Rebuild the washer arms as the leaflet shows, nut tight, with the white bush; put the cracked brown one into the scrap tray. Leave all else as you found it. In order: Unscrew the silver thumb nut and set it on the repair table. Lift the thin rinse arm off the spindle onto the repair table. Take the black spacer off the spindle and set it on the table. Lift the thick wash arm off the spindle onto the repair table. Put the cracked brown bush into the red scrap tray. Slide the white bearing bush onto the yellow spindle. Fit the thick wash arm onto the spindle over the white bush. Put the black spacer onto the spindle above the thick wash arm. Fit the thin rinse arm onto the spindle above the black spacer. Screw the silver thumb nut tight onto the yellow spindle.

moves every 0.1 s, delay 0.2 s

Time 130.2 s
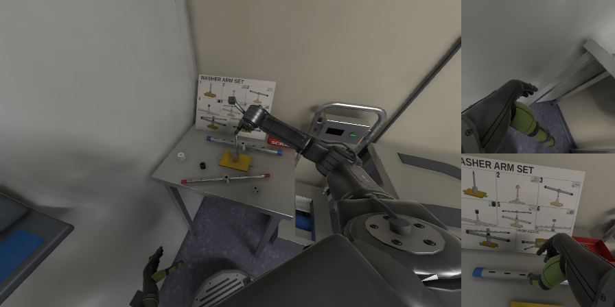C545 R507612403457587525550500587027t515518625i515576625m506544574r490540566l478539560e575584323 L439680285548540578588477458096t515512623i521394624m504394625r487393622l472396602e448621171 E476545

R447503482500489501500e472504505
R448504481501489501500e471504504
R449505481501490501500e470504503
R449508480500491500500
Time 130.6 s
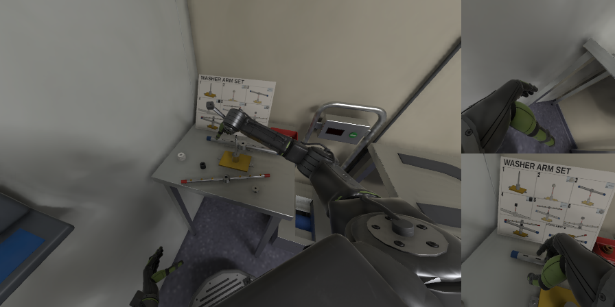C545 R484613396453586517535501594027t515518625i515576625m506544574r490540566l478539560e562587325 L439680285548540578588477458096t515512623i521394624m504394625r487393622l472396602e448621171 E476545

R450508480500492500500
R452511479501492501500
R455514480501493501500
R465515486500495500500e475504496
